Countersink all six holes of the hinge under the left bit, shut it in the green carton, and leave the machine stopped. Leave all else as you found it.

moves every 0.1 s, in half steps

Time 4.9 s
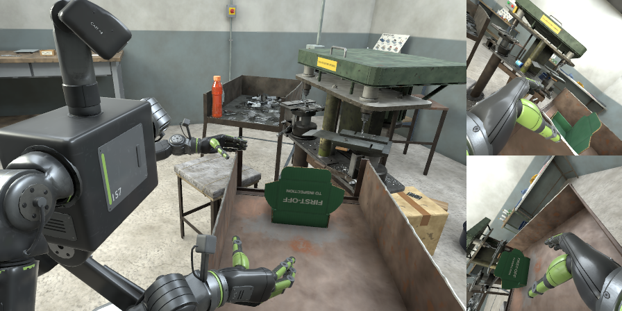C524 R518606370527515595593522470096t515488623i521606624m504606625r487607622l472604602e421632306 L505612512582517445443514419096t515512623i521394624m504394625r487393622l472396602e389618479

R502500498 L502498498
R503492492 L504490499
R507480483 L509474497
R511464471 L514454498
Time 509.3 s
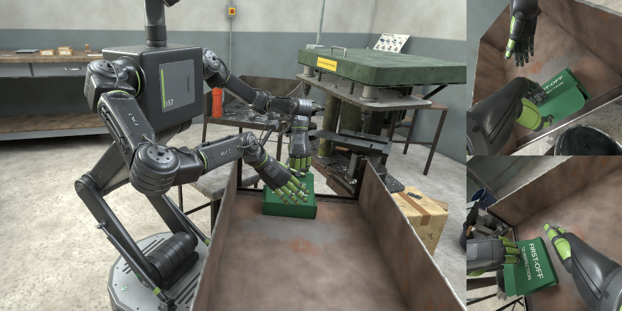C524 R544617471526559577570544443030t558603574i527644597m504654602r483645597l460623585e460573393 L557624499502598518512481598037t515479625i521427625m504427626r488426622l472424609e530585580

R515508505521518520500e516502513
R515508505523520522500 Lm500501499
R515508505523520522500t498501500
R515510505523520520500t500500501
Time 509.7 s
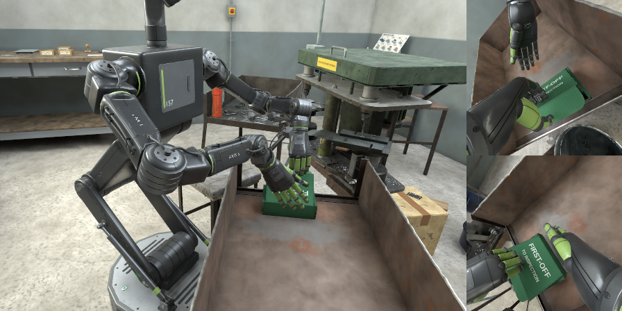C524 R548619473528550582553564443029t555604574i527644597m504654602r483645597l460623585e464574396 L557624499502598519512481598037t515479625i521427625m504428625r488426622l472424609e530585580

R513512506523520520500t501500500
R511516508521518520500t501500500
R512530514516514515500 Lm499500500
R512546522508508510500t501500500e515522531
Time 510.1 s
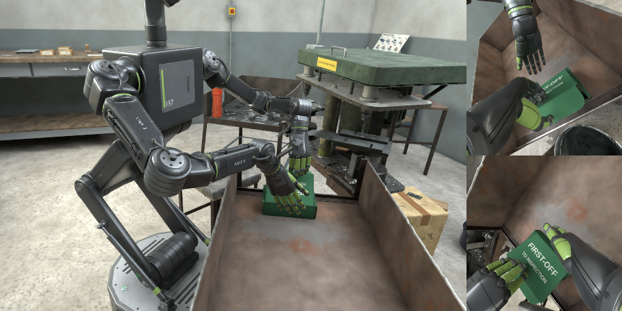C524 R552625475532542585537577448030t556604574i527644597m504654602r483645597l460623585e465578401 L557624499502598519512481598037t515479625i521427625m504427625r488426622l472424609e530585580

R510548526e515520531
R504544525e509522528
R499534520t499500500e504520523 Lm500500501
R498522514e503512517
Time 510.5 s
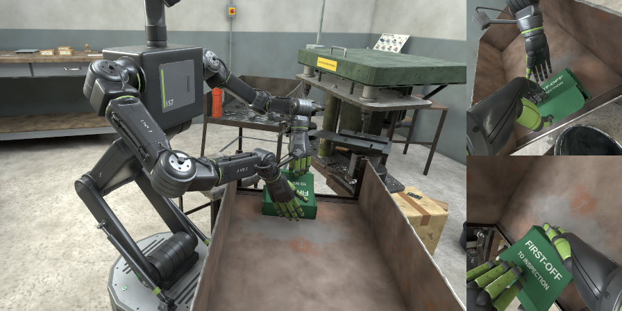C524 R553634480532541585536578448030t558603574i527644597m504654602r483645597l460623585e468583407 L557624499502598518512481598037t515479625i521427625m503427625r488426622l472424609e530585580

R499510506500502500500t498501500 Lm501500501
hold
Rt498501500
hold
Rt501499500
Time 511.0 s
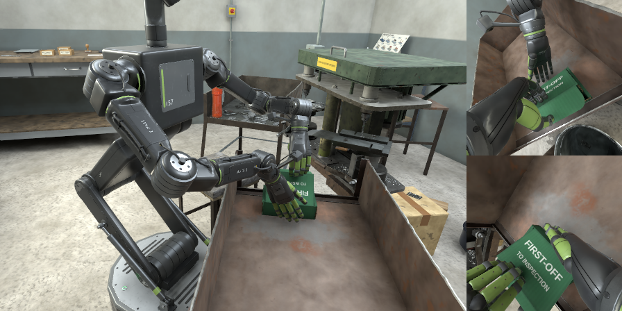C524 R553635481533541585535578448029t555604574i527644597m504654602r483645597l460623585e468584408 L557624499502598518512481598037t515479625i521427625m504427626r488426622l472424609e530584580

R498498500t500500501
L498500500498500500500m500500499
L498502502492500501500
L497504504486500502500
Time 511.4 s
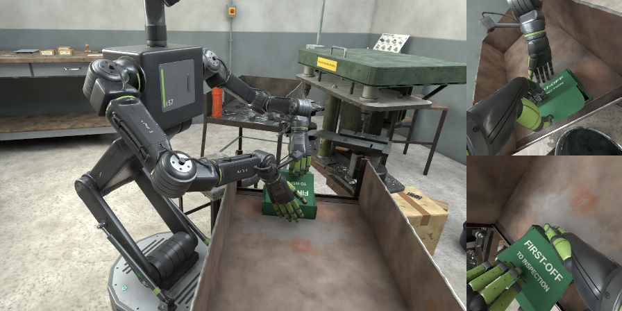C524 R553635481533541585535578448030t556604575i527644597m504654602r483645597l460623585e468584408 L557625499502599514512486598037t515479625i521427625m504427625r488426622l472424609e530585581

L497506504479500502500m500499500
L497508504473500503500
L497510504471500505500
L498512500471500503500
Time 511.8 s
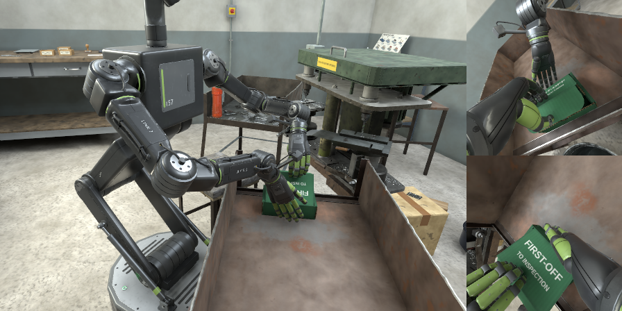C524 R553635481533541585535578448030t555604575i527644597m504654602r483645597l460623585e468584408 L557627499499600494512506599037t515479625i521427625m504426625r488426622l472424609e524585588

L499512494473500501500
L497510491477500502500
L498508489484500501500m500501500
L496506487487500502500
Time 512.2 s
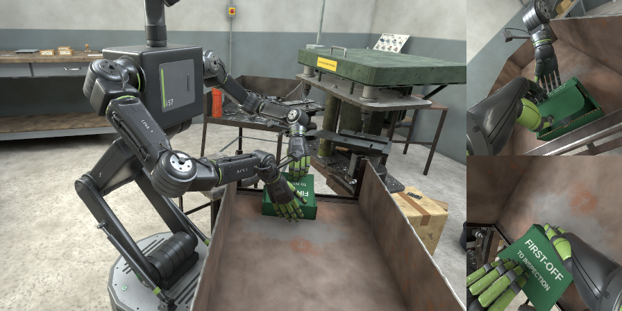C524 R553635481533541585535578448030t555604575i527644597m504654602r483645597l460623585e468584408 L557629497498598479511521597038t515479625i521427625m504427625r488426622l472424609e520588590

L495504483492500501500
L495504481494500501500
L496504479494500501500
L496504479494500501500
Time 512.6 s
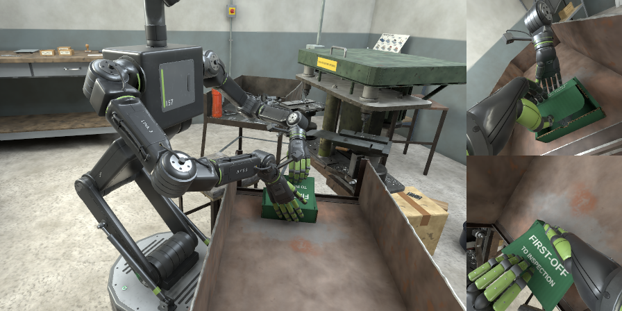C524 R553635481533542585535578448030t555604575i527644597m504654602r483645597l460623585e468584408 L556630492497597474511526596037t515479625i521427625m504427625r488426622l472424609e519591588

L495502481494500499500
L496500485494500499500
L497500491t501500499
Ri500500499
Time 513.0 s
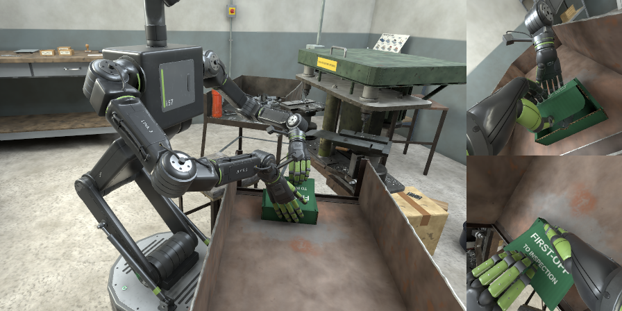C524 R553635481533542585535578448030t555604575i527644597m504654601r483645597l460623585e468584408 L556631490497596471511529595039t515481624i521427625m504427625r488426622l472424609e518593586

Rm500499501 Lt501498499
Ri500499500
R498498502i500500501 L496500497t500497500
R499498504 L495506495
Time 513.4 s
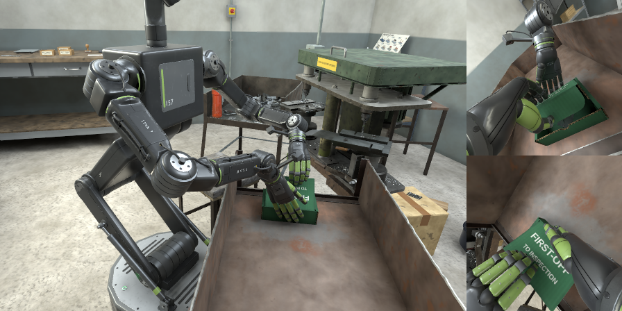C524 R553635481533542585535578448030t555604575i527644596m504654601r483645597l460623585e468584408 L556631490497596471511529595039t515481624i521427625m504427625r488426622l472424609e518593586

R499498506r499500501 L493510493
Ri500500499 L493512493498502502500
Ri500499501m500498502 L495514493
Ri500499500r500499501l500500501 L495514495498500500500t502497501
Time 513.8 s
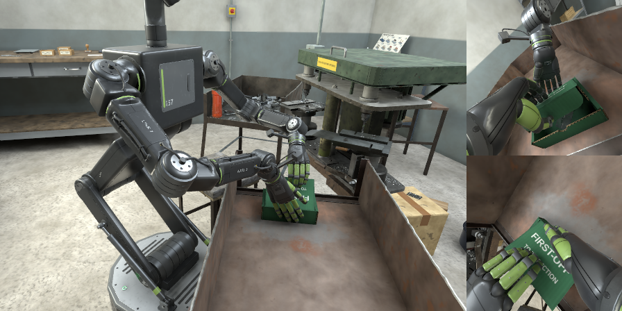C524 R553635481533542584535577447030t555604575i527645596m504654601r482646597l460623585e468584408 L555633488496595470511530595038t514480624i521427625m504427625r488426622l472424609e518594585

Ri500498501 L495510495
Ri500498501m500498503r500499501 L494504497498500500500
Ri500498502r500499501l500499500 L496502497
Ri500501500r500499500
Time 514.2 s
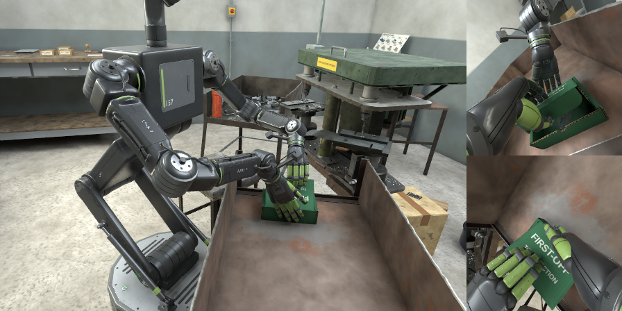C524 R553635481533542584535577447029t555604575i527643596m504654602r482645598l461622586e468584408 L555635488496595470511531594038t515480625i521427625m504427625r488426622l472424609e517595584

Rr500499501l500498502
Ri500500501m500499501r500500499l499501498
Ri500499501 L498502500t502496499
R497496504r500501498 L498508500
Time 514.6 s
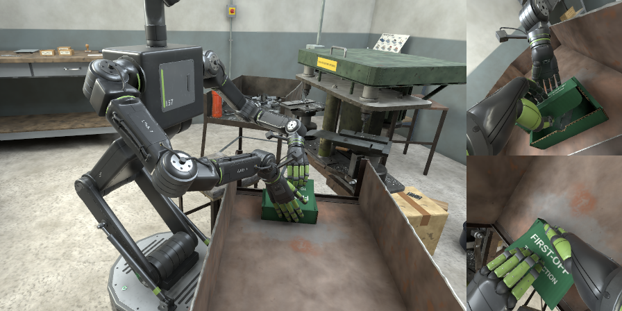C524 R553635481533543584535577447029t555604575i527643597m504653603r482644599l460621587e468584408 L555635488496595469511531594038t515480625i521427625m504427625r488426622l472424609e517595584

R498496502r500501497l499502497 L498514502
Rr500501497l499502496 L497516504
Rr500501497l499502496 L499516506498500500500t502495500m500501501
Rm499499500r500502495l499502496 L499516506496500501500t501495500m500499501r500504500l500504500
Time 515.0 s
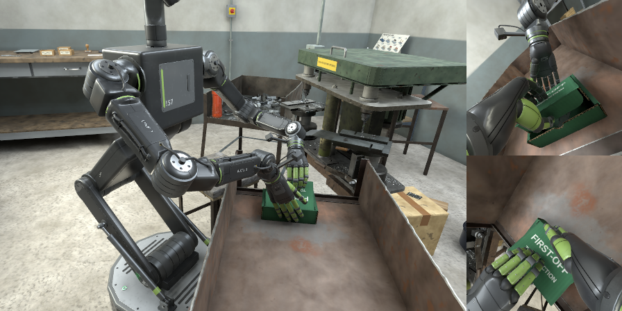C524 R553635481533542584535577447029t555604575i527643597m504653602r482644598l460622587e468584408 L555637489497594467511533594041t516482625i521427625m504426625r488426622l472424609e516596585

Rr500503494l500502496 L499514506496500501500t500492499i500503500m500501501r500505500l500505500
Rr500504493l499502495 L498510502t500490499i500504500m500502500
Rr500500501l499502494 Lt500490498
Rm500500501r500498504l499503493 Lr500502499
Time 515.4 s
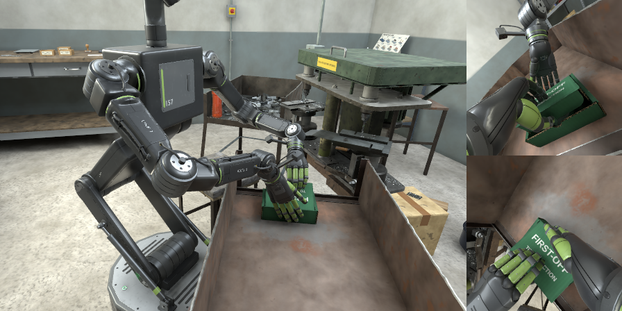C524 R553635481533542585535578448030t555604575i527644596m504653601r482648594l460624583e468584408 L555638490496594465511535593040t515481625i521428626m504426625r488430622l472429609e514597585

Rl500501498
Rl501499503 Lt500493499i500502499m500501500
Rm500498502l501498503 Lt500494499r500501500
Rr500499501l501498503 L498504502506500499500t500497500i500501500r500501500
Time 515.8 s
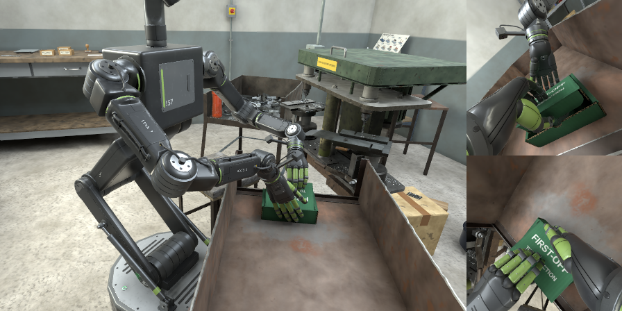C524 R553635481533542585535578448030t555604575i527644596m504654602r482646597l460623584e468584408 L555639490496594465511535593040t515481625i521428625m504426625r488430621l472429609e514597585

R498498498m501498502l500499501 L499504506510500500500t500499500i500500501m500500501r500500501
R499498496 L498504510516500499500t500501500i500499500m500499500r500499500l500499500
R499498496 L498504512521500498500
R497498495m500500501 L500504514523500498500r500499499l500498500
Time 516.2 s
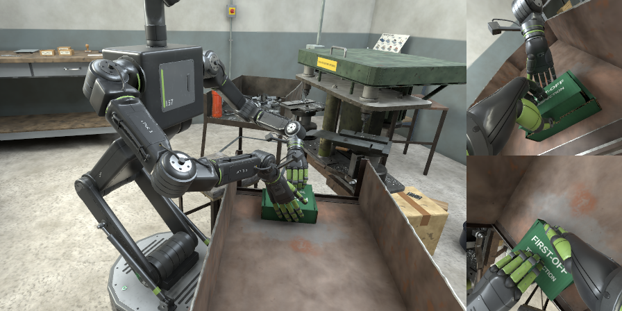C524 R553635481533542585535578448029t555604575i527643597m505652603r482645597l460623585e468584408 L555639492497597476512524596045t515484625i521425625m504423625r488429622l472428609e517595585

Rm500501499 L502502514523500498500i500501500m500501500
L500502510523500498500t500497499m500503500r500496500l500495500
Rm500502498 L499504506525500496500r500496500
Rm500503497 L498502502529500497500t500496500m500501500
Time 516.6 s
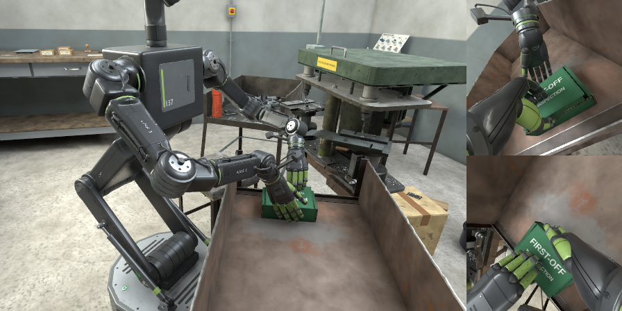C524 R553635480533541585535578448029t555604575i527643597m505652604r482645597l460623585e467584408 L556640494499600494512506599042t515481624i521425626m504424625r487425621l472424609e521592584

L498502500531498497500t500493499i500504499r500499500
Rm500502497 L500502500531498495500t500489499i500507499m500502500
L500504500527500495500t500502500i500501500m500502500
Rm500499500 L500502500521500498500
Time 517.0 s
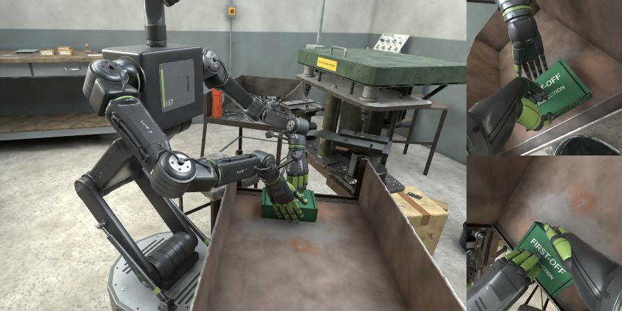C524 R553635480533541585535578448030t555604575i527643597m505655600r482645597l460623585e467584408 L556641495502599514512485598034t515476624i521429625m504426625r487425621l472423609e526591578

L498502502516500499500i500496501
L498502500511500498500
L498502500i500497500
hold
hold
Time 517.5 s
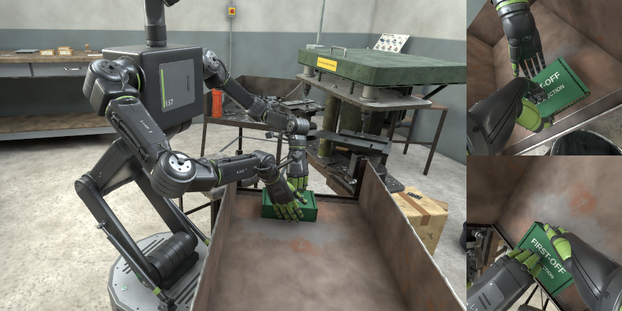C524 R553635480533541585535578448029t555604575i527643597m505653602r482645597l460623585e467584408 L556641495503598521511479597039t515480624i521426625m504426625r487425621l472423609e527591576

R496490485 L498502500
R495482469 L498504500i500498501
R491464458
R487446457 L498502498i500498501
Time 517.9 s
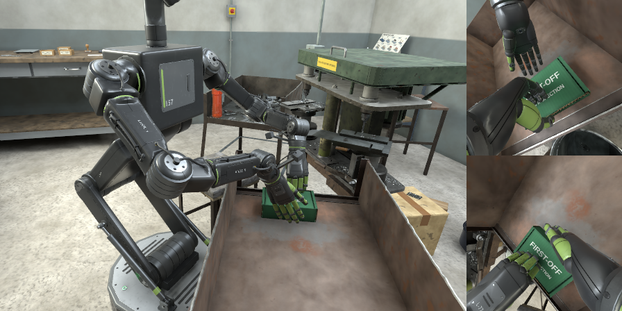C524 R552631475533541585535578448029t555604575i527643597m505653602r482645597l460623585e465582403 L556642495503598521511479597039t515481624i521426625m504426625r487425621l472423609e527591575

R484428463e487460457 L505500495
R483414471e491452458 L512500488
R482410475e488454461 L519500485i499496501
R482408475e488456465 L519500485
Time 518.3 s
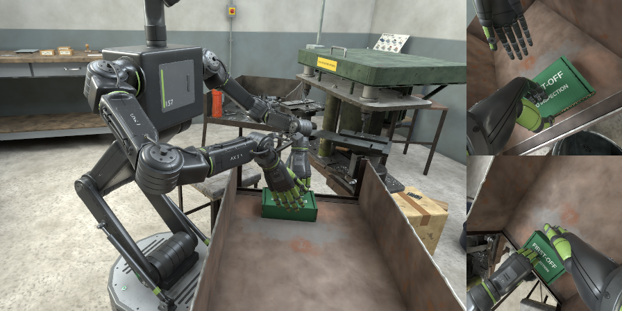C524 R549614468533542585535578448029t555604575i527643597m505653602r482645597l460623585e462572394 L558642494502598521511479597039t515481624i521428625m504426625r487425621l472423609e528592573

R482408473e487452467 L519500485
R480410474 L517500483i499495500
R484418477 L517500485i499494500
R485432481 L517500487
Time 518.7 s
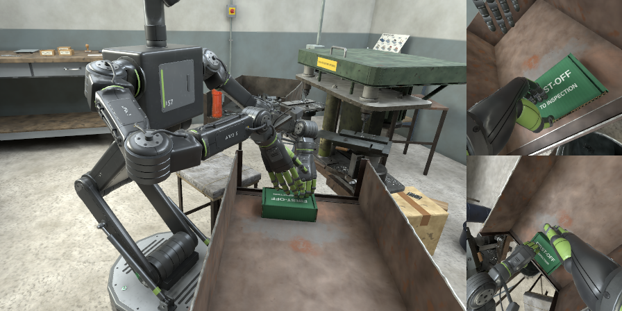C524 R545595463533542585535578448029t555604575i527643597m505653602r482645597l460623585e460563388 L562641490502598521511479597039t515481624i520427625m504426625r487425621l472423609e530592568

R488450486 L510500492
R492464490 Li500494501
R495480495 L500500498
hold
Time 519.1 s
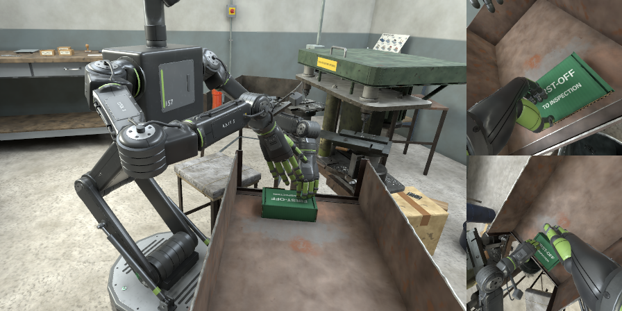C524 R543587460533542585535578448029t555604575i527643597m505653602r482645597l460623585e458559386 L564641490502598521511479597039t515481624i521426625m504426625r487425621l472423609e531592567

hold
Li500494500
L498498500
L498484500
L498466500t500501500i501494500m500498500r500499500l500499500
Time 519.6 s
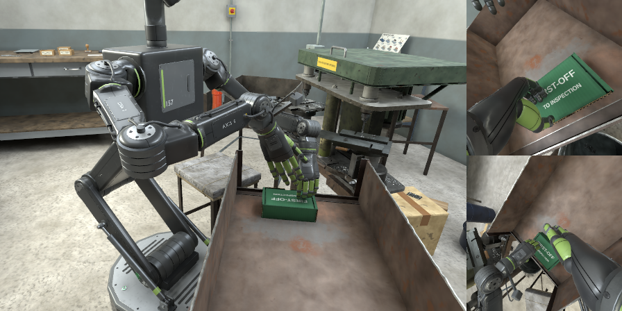C524 R543587460533541585535578448029t555604575i527643597m505653602r482645597l460623585e458559386 L564640490502598521511479597042t515481624i521422625m504426625r487425621l472423609e531591567

L500450502i501500500
L498442510498496500500t500507500i500497500m500492500r500493500l500493500
L500434524494492501500t500508500r500493500l501493500
L503426539490488500500m500494500r500494500l501494500
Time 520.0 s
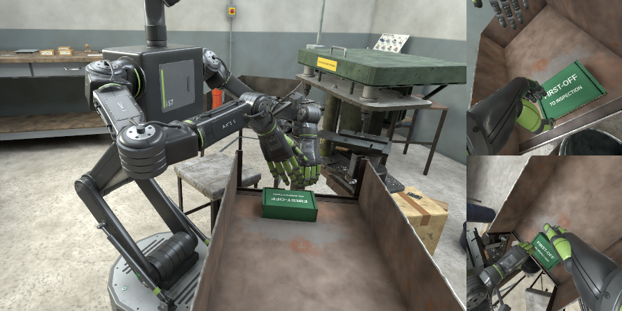C524 R543587460533541585535578448029t555604575i527643597m505653602r482645597l460623585e458559386 L564627493502598518508482598054t515487624i521418625m504419625r487418621l472416609e533588571

L504420549488486500500t500511500i500492500m500490500r500490500l500490499
L503416553486484502500t500505500i500496500m500495500r500495500l500495500
L503414553486484502500t500514500i500486500m500486500r500486500l500489496
L503416551488484500500t500504500i500496500m500496500r500496500l500497499
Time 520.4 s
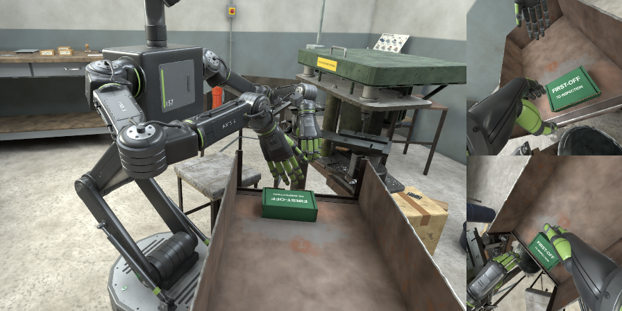C524 R543587460533541585535578448029t555604575i527643597m505653602r482645597l460623585e458559386 L565609504500600507496493600076t515498624i521407626m504408625r487407622l473407608e531580585

L502424545490486500500t500514500i500487500m500486500r500486500l500489495
L501432541490488500500t500506500i500495500m500495500r500495500l499494497
L501448531492492501500t500511499i500491499m500488500r500489500l500492496
L501466520496494501500i500495499m500493500r500493500l500495497
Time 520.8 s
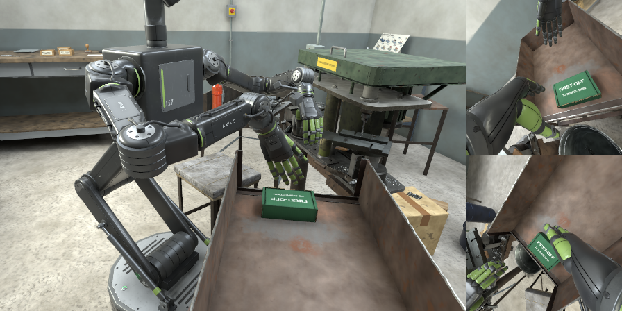C524 R543587460533541585535578448029t555604575i527643597m505653602r482645597l460623585e458559386 L566596512500600501488500599095t515509624i521400626m504397626r487397622l472398604e528572595

L500482510t500505499
hold
hold
hold
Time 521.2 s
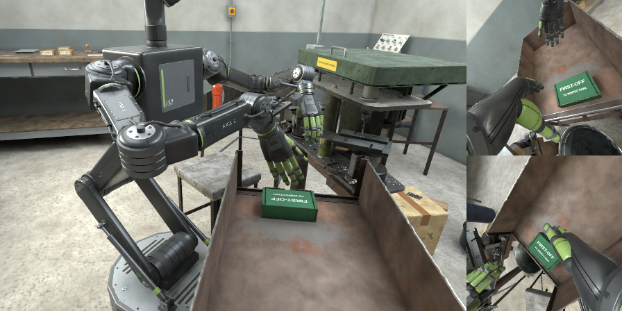C524 R543587460533541585535578448029t555604575i527643597m505653602r482645597l460623585e458559386 L567595513500600500487500599096t515512623i521395624m504394626r487393622l473398604e527571596

hold
hold
hold
hold
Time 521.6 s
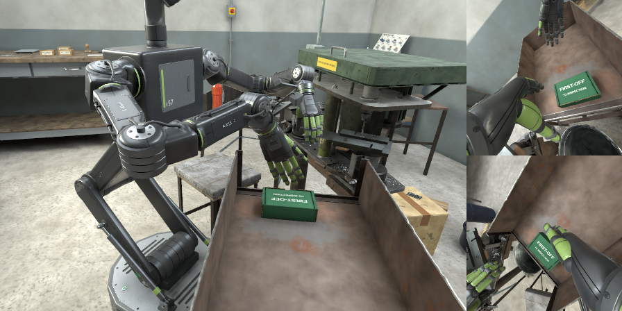C524 R543587460533542585535578448029t555604575i527643597m505653602r482645597l460623585e458559386 L567595513500600500487500599096t515512623i521395624m504394626r487393622l473398604e527571596

hold
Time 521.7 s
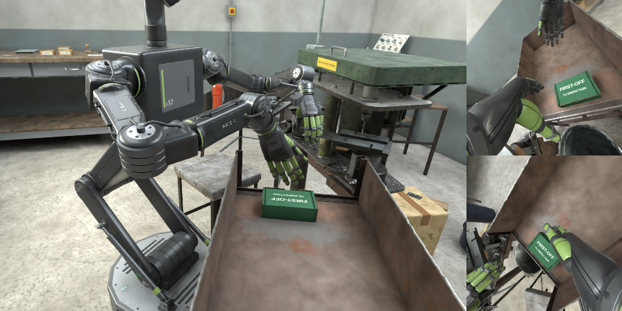C524 R543587460533542585535578448029t555604575i527643597m505653602r482645597l460623585e458559386 L567595513500600500487500599096t515512623i521395624m504394626r487393622l473398604e528571596

hold
R498498500
done
